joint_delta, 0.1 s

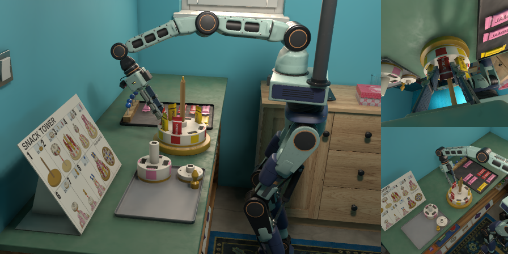R joints -17 78 18 35 -4 100 -154, 510 264 889, -58 -1 -82, 2 -100 0, 35. Torso joints 398. Base. Camera -8 1839 1518, 22 -90 -39, -97 -25 2

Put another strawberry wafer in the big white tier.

R498504500495498502496510
